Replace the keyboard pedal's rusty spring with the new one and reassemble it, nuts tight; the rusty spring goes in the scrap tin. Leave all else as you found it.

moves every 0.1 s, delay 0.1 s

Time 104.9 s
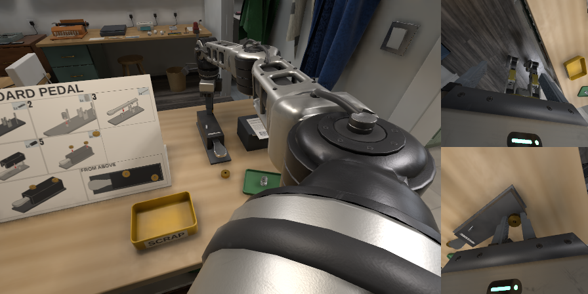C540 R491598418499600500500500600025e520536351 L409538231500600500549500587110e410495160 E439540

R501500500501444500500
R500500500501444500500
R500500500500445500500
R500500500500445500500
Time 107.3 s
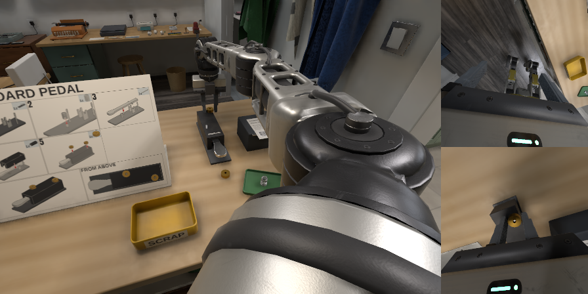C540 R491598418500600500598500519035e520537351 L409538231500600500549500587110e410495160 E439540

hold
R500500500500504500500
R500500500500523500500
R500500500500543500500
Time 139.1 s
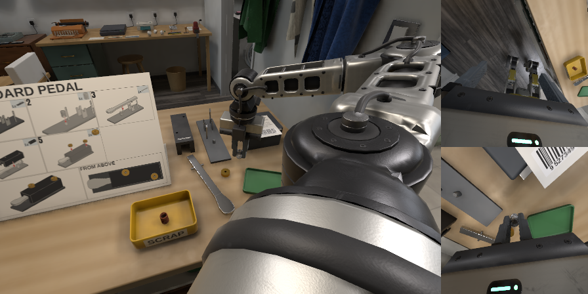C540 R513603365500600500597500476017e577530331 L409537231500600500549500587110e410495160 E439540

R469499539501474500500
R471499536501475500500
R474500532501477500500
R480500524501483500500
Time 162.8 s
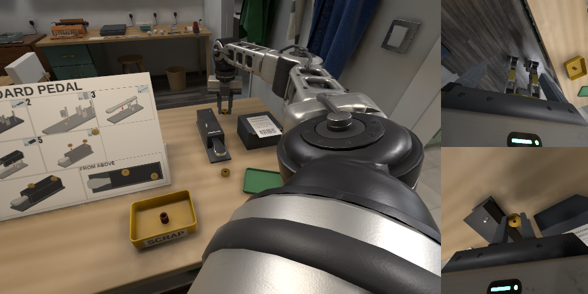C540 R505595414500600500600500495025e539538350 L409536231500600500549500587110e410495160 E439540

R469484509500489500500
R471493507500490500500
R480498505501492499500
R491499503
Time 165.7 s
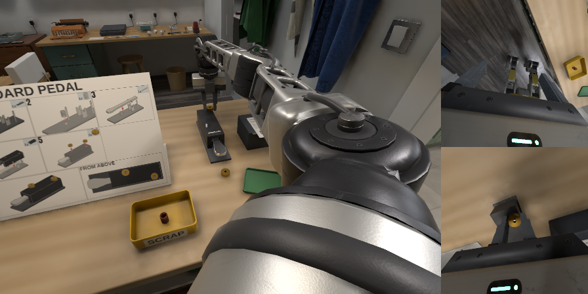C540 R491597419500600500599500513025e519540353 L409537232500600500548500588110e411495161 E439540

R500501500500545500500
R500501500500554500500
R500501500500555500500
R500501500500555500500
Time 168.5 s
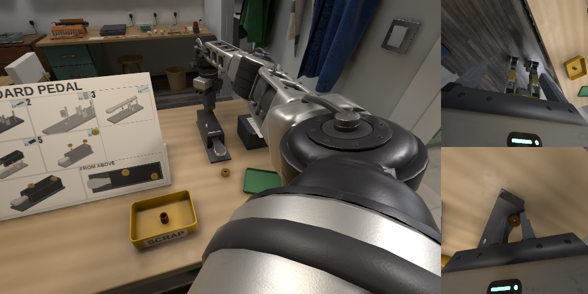C540 R491596418500600500562500578024e519540351 L409536231500600500549500587110e410495160 E439540

R500501500500512500500
hold
R500500500500496500500
R500500500500477500500
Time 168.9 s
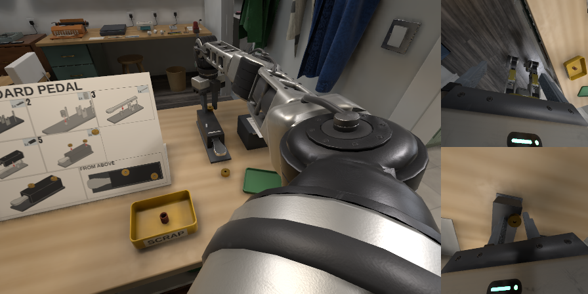C540 R491597418500600500576500565035e519541351 L409536231500600500549500587110e410495160 E439540

R500499500500456500500
R500499500500446500500
R500500500500444500500
R500500500500444500500
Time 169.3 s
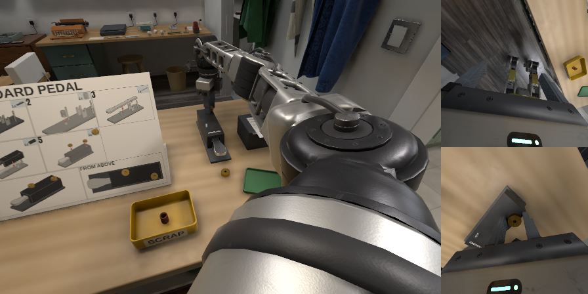C540 R491596418500600500522500598035e520540351 L409536231500600500549500587110e410495160 E439540

R500500500500444500500
R500500500500445500500
R500500500500445500500
R500500500500444500500
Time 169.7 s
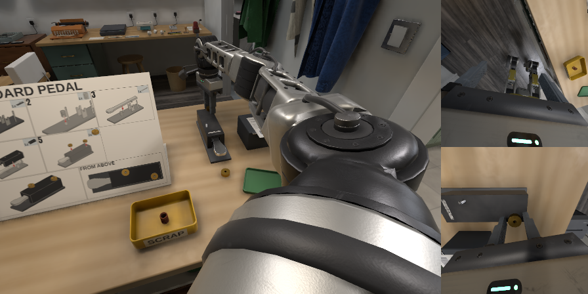C540 R491596418500600500444500583035e520540351 L409536231500600500549500587110e410495160 E439540

R500500501500444500500
R500500501500444500500
R499500500500444500500
R500499500500444500500
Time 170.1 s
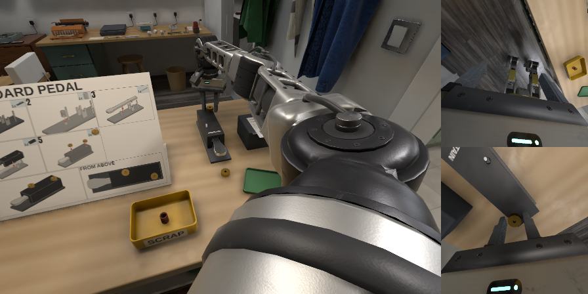C540 R491596418500600500401500514035e520540351 L409536231500600500549500587110e410495160 E439540

R500499500500444500500
R500500500500444500500
R500501500500445500500
R500500500500445500500
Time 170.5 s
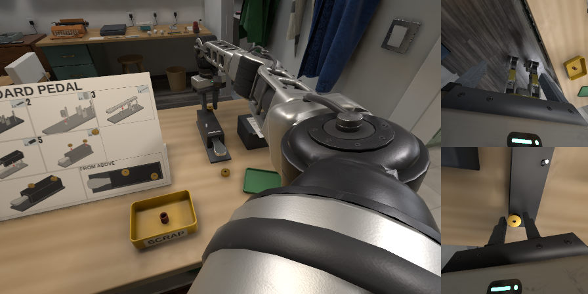C540 R491596418500600500423500436035e520540351 L409536231500600500549500587110e410495160 E439540

R500500500500444500500
R500500500500444500500
R500500500500444500500
R500500500500444500500
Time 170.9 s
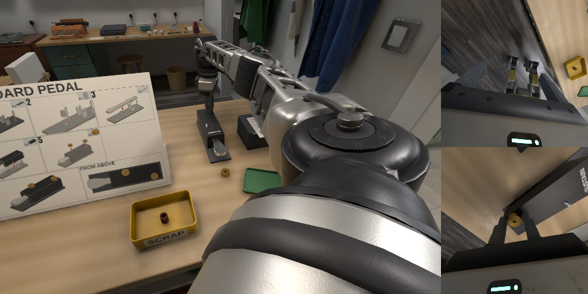C540 R491596418500600500495500400035e520539351 L409536231500600500549500587110e410495160 E439540

R500500500500444500500
R500500500500444500500
R500499500500445500500
R500499500500445500500
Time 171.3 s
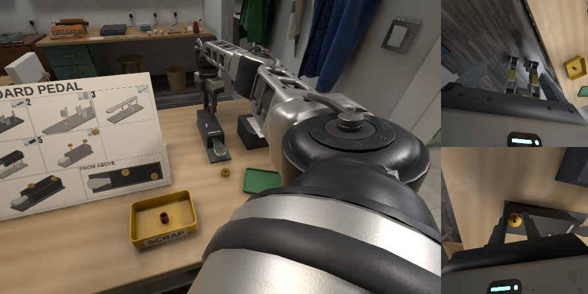C540 R491596418500600500570500429035e520539351 L409536231500600500549500587110e410495160 E439540

R500500500500444500500
R500500500500444500500
R500500500500448500500
R500500500500467500500
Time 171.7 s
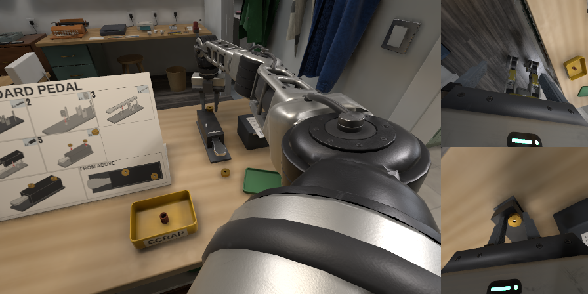C540 R491596418500600500600500502035e520539351 L409536231500600500549500587110e410495160 E439540

R500500500500488500500
hold
R500500500500500500481
hold
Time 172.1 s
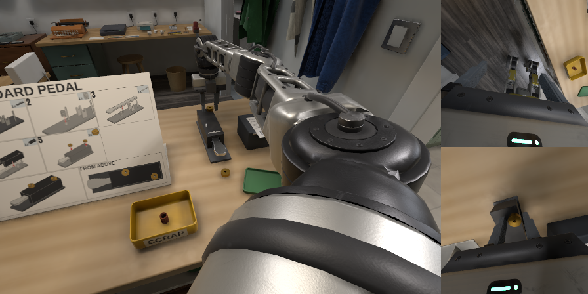C540 R491596418500600500598500522035e520539351 L409536231500600500549500587110e410495160 E439540

hold
hold
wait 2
R500500500500523500500
R500500500500546500500
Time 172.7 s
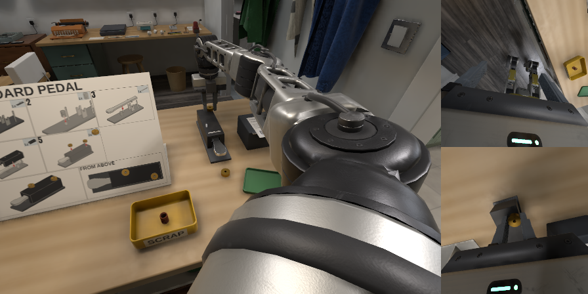C540 R491596418500600500598500518025e520539351 L409536231500600500549500587110e410495160 E439540

R500500500500555500500
R500500500500556500500
R500500500500556500500
R500500500500556500500
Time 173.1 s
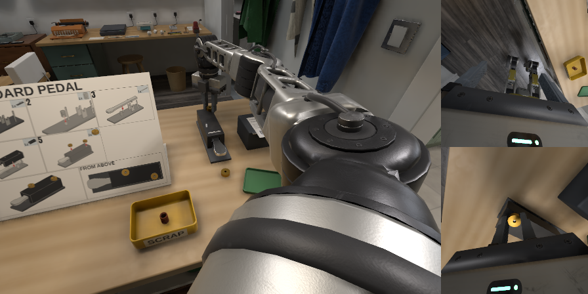C540 R491596418500600500581500441025e520539351 L409536231500600500549500587110e410495160 E439540

R500500500500556500500
R500500500500556500500
R500500500500556500500
R500500500500556500500
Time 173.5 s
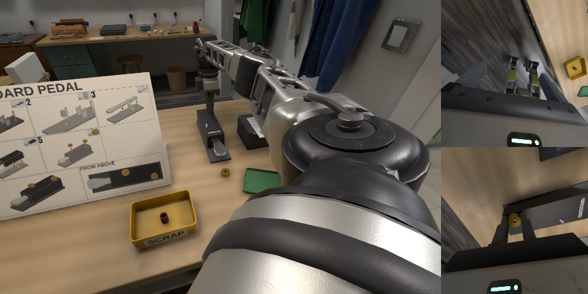C540 R491596418500600500512500401025e520539351 L409536231500600500549500587110e410495160 E439540

R500500500500556500500
R500500500500556500500
R500500500500555500500
R500500500500555500500
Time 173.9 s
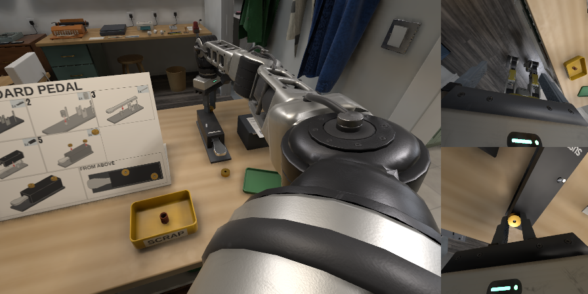C540 R491596418500600500435500424025e520539351 L409536231500600500549500587110e410495160 E439540

R500500500500556500500
R500500500500556500500
R500500500500556500500
R500500500500556500500
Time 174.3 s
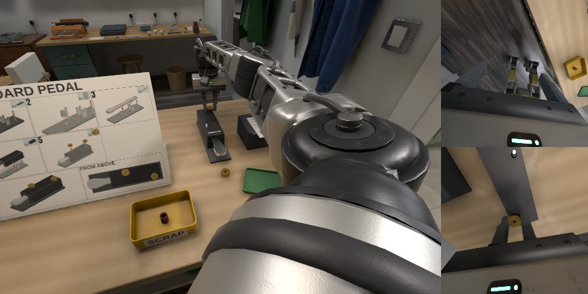C540 R491596418500600500400500496025e519540351 L409536231500600500549500587110e410495160 E439540

R500500500500556500500
R500500500500556500500
R500500500500556500500
R500500500500556500500
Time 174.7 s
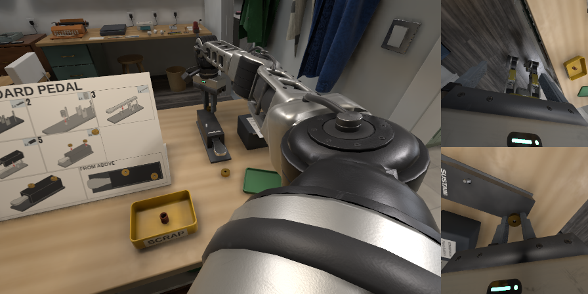C540 R491596418500600500430500571025e519540351 L409536231500600500549500587110e410495160 E439540

R500500500500556500500
R500500500500556500500
R500500500500556500500
R500500500500556500500
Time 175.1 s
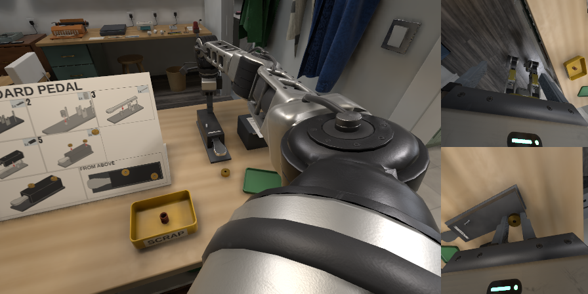C540 R491596418500600500505500600025e519540351 L409536231500600500549500587110e410495160 E439540

R500500500500556500500
R500500500500552500510
R500500500500533500500
hold
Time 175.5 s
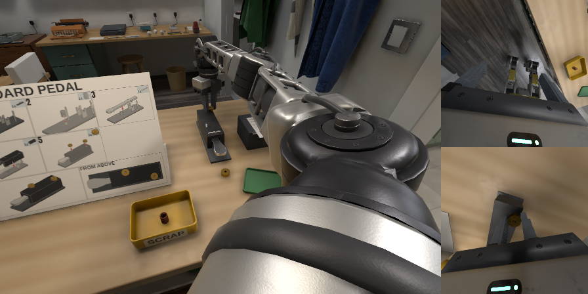C540 R491596418500600500575500566035e519540351 L409536231500600500549500587110e410495160 E439540

hold
R500500500500496500500
R500500500500477500500
R500500500500456500500
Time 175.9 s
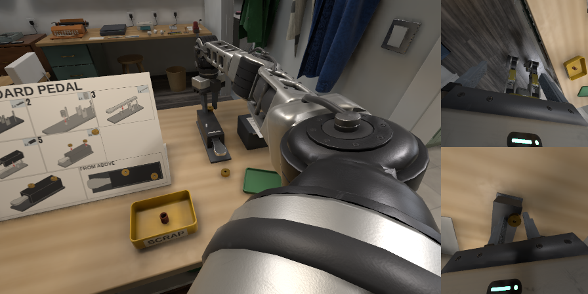C540 R491596418500600500572500569035e519540351 L409536231500600500549500587110e410495160 E439540

R500500500500446500500
R500500500500445500500
R500500500500444500500
R500500500500444500500
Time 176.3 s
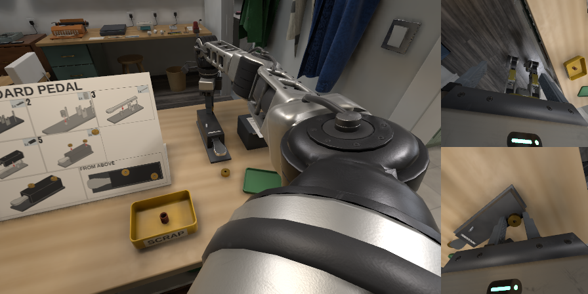C540 R491596418500600500502500600035e519540351 L409536231500600500549500587110e410495160 E439540

R500500500500444500500
R500500500500444500500
R500500500500444500500
R500500500500445500500
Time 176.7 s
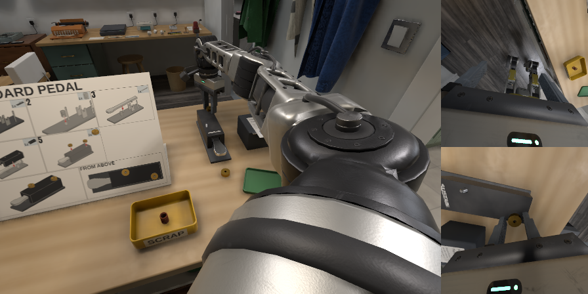C540 R491596418500600500421500561035e519540351 L409536231500600500549500587110e410495160 E439540

R500500500500445500500
R500500500500444500500
R500500501500444500500
R500500501500444500500
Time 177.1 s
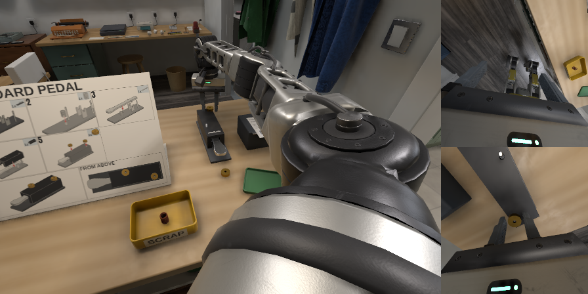C540 R492596418500600500400500493035e520540351 L409536231500600500549500587110e410495160 E439540

R499500500500444500500
R500500500500444500500
R500500500500444500500
R500500500500444500500
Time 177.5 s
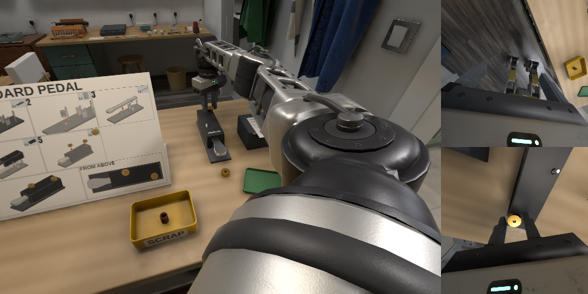C540 R491596418500600500438501422035e519539351 L409536231500600500549500587110e410495160 E439540

R500500500500444500500
R500500500500445500500
R500500500499445500500
R500500500499444500500
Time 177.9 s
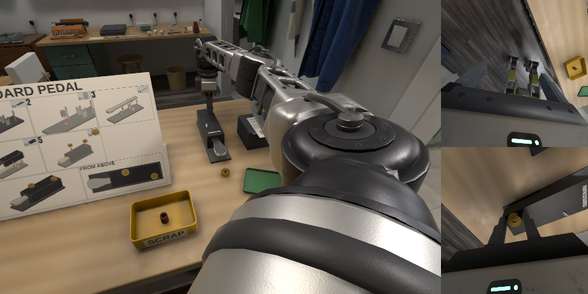C540 R491596418500600501515500401035e520539351 L409536231500600500549500587110e410495160 E439540

R500500500500444500500
R500500500500444500500
R500500500500444500500
R499500500500444500500
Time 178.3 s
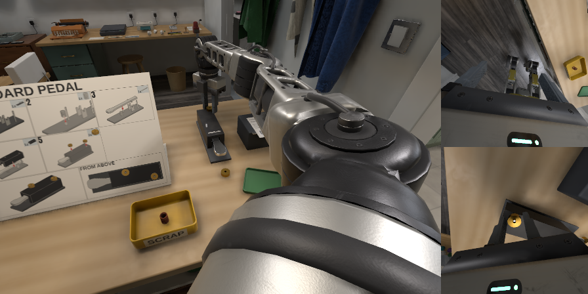C540 R491596418500600500583500444035e519539351 L409536231500600500549500587110e410495160 E439540

R500500500500444500500
R500500500500448500500
R500500500500468500500
R500500500500488500500
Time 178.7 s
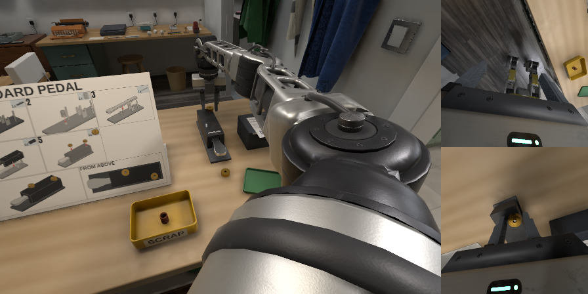C540 R491596418500600500598500518035e520539351 L409536231500600500549500587110e410495160 E439540

hold
R500500500500500500481
hold
hold
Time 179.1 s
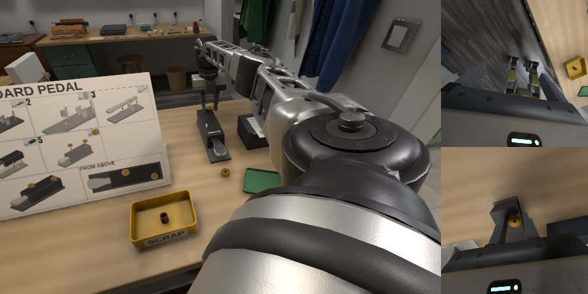C540 R491596418500600500598500522026e520539351 L409536231500600500549500587110e410495160 E439540

hold
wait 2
R500500500500523500500
R500500500500546500500
R500500500500555500500
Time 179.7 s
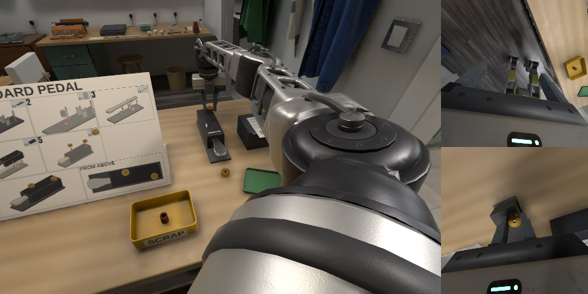C540 R491596418500600500600500499026e520539351 L409536231500600500549500587110e410495160 E439540

R500500500500556500500
R500500500500556500500
R500500500500556500500
R500500500500556500500
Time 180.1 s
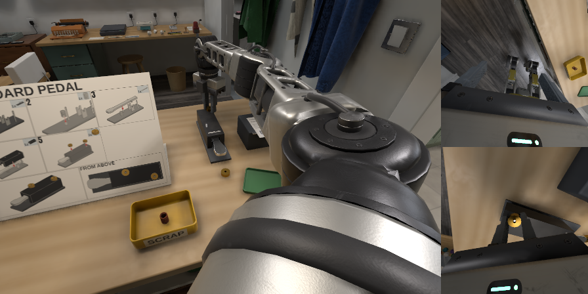C540 R491597418500600500567500426026e520539351 L409536231500600500549500587110e410495160 E439540

R500500500500556500500
R500500500500556500500
R500500500500556500500
R500500500500556500500
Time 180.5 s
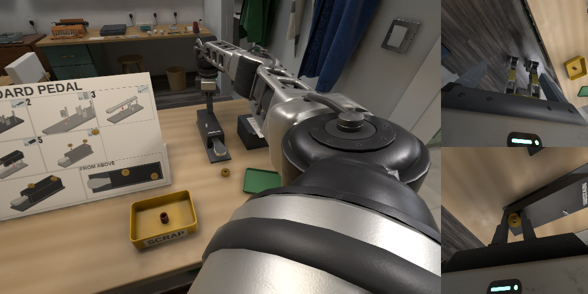C540 R491597418500600500491500400026e519539351 L409536231500600500549500587110e410495160 E439540

R500500500500556500500
R500500500500556500500
R500500500500556500500
R500500500500555500500
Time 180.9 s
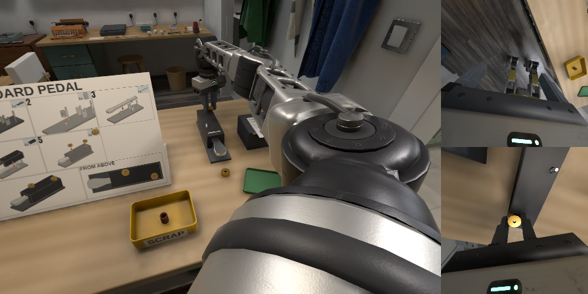C540 R491597418500600500421500439026e519539351 L409536231500600500549500587110e410495160 E439540

R500500500500555500500
R500500500500556500500
R500500500500556500500
R500500500500556500500
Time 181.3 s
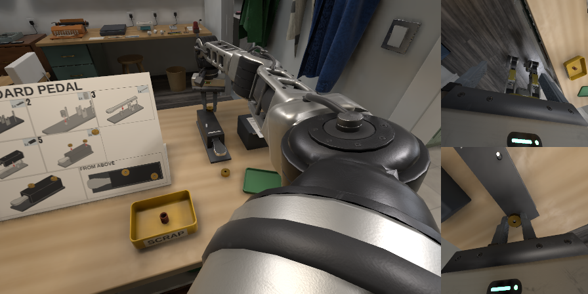C540 R491597418500600500401500517026e519540351 L409536231500600500549500587110e410495160 E439540

R500500500500556500500
R500500500500556500500
R500500500500556500500
R500500500500556500500
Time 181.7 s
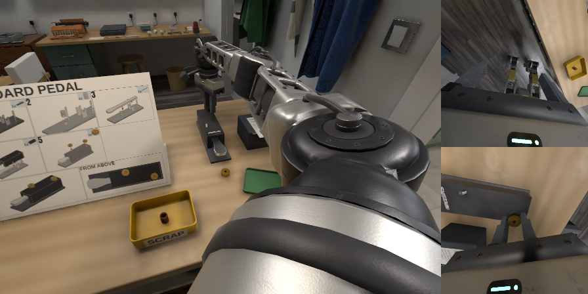C540 R491597418500600500455500589026e520540351 L409536231500600500549500587110e410495160 E439540

R500500500500556500500
R500500500500556500500
R500500500500556500500
R500500500500556500500
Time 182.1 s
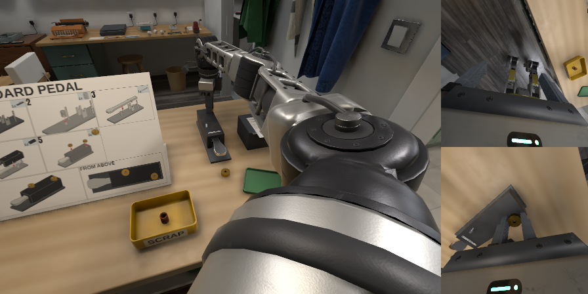C540 R491597418500600500526500597026e520540351 L409536231500600500549500587110e410495160 E439540

R500500500500552500510
R500500500500533500509
hold
hold
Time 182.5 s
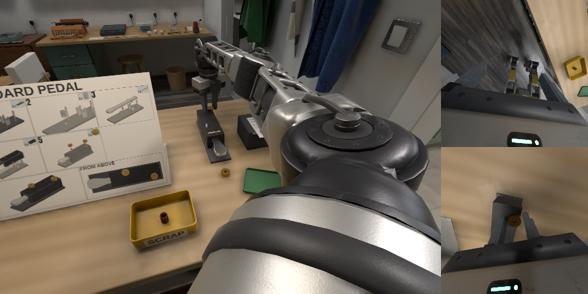C540 R491597418500600500576500565035e520540351 L409536231500600500549500587110e410495160 E439540

R500500500500496500500
R500500500500477500500
R500500500500456500500
R500500500500446500500
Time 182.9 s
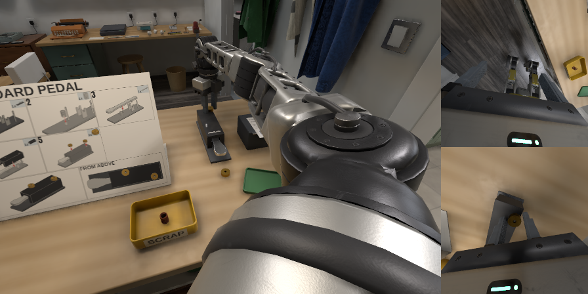C540 R491597418500600500559500581035e520540351 L409536231500600500549500587110e410495160 E439540

R500500500500445500500
R500500500500444500500
R500500500500444500500
R500499500500444500500
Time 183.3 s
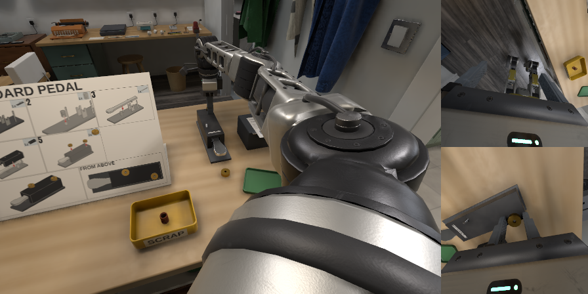C540 R491597418500600500481500598035e520540351 L409536231500600500549500587110e410495160 E439540

R500499500500444500500
R500500500500444500500
R500501500500445500500
R500500500500445500500
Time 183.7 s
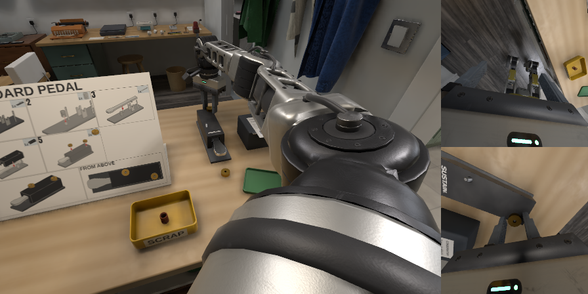C540 R491597418500600500415500552035e519540351 L409536231500600500549500587110e410495160 E439540

R500500500500444500500
R500500500500444500500
R500500500500444500500
R500500500500444500500
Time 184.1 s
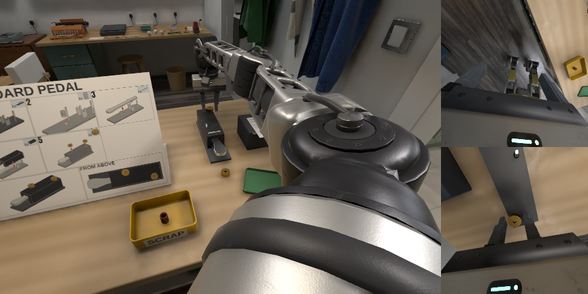C540 R491597418500600500404500473035e519540351 L409536231500600500549500587110e410495160 E439540

R500500500500444501500
R500500501500444501500
R500500501500444500500
R499500500500445500500
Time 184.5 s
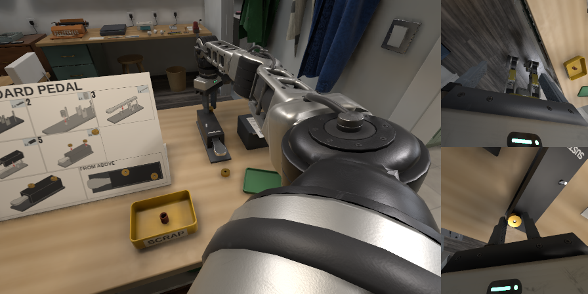C540 R492597418500600500455500411035e519539351 L409536231500600500549500587110e410495160 E439540

R500500500500445500500
R501500500500444500500
R500500500500444500500
R500500500500444500500
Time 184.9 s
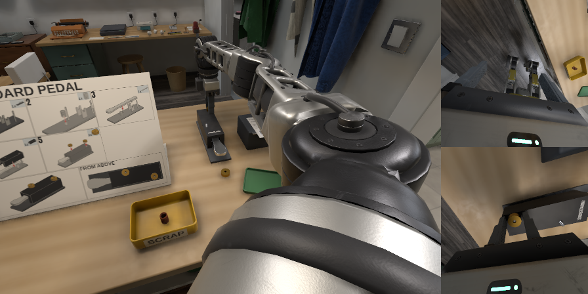C540 R491597418500600500545500411035e519539351 L409536231500600500549500587110e410495160 E439540

R500500500500444500500
R500500500500444501500
R500500500500444501500
R500500500500445500500
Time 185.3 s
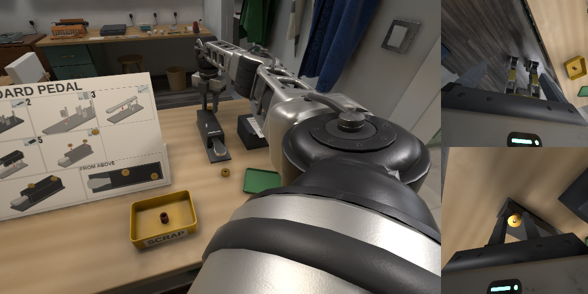C540 R491597418500600500593500463035e520539351 L409536231500600500549500587110e410495160 E439540

R500500500500448499500
R500500500500467500500
R500500500500488500500
hold
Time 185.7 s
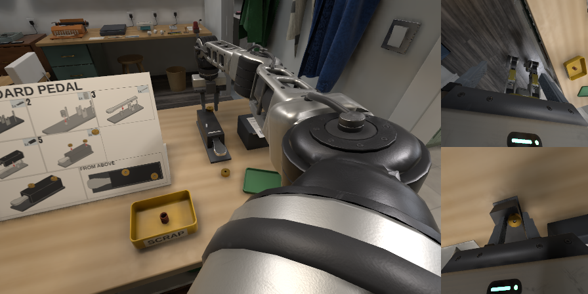C540 R492597418500600500598500522035e520539351 L409536231500600500549500587110e410495160 E439540

R500500500500500500481
R500500500
hold
hold
